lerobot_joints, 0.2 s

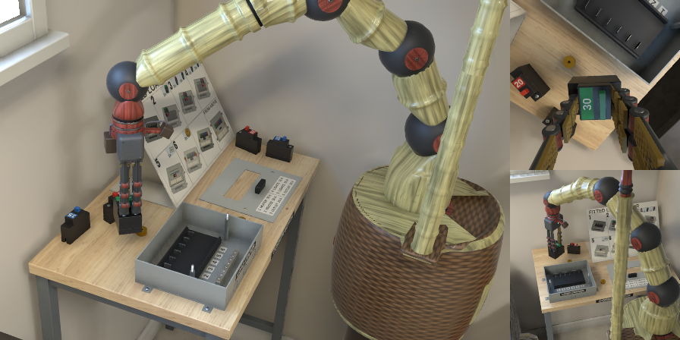R joints -37 30 20 73 0 56 -9, 584 411 151, 1 0 -100, -71 70 0, 43. Torso joints 266. Camera -97 1357 975, 32 -78 -53, -90 -43 10
{"j1.pos": -36.6, "j2.pos": 29.8, "j3.pos": 19.9, "j4.pos": 73.3, "j5.pos": -0.1, "j6.pos": 56.0, "j7.pos": -8.9, "grip.pos": 32, "t1.pos": 265.8}

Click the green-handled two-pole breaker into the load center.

{"j1.pos": -40.2, "j2.pos": 22.5, "j3.pos": 22.4, "j4.pos": 81.1, "j5.pos": -0.1, "j6.pos": 53.9, "j7.pos": -31.5, "grip.pos": 26, "t1.pos": 265.7}
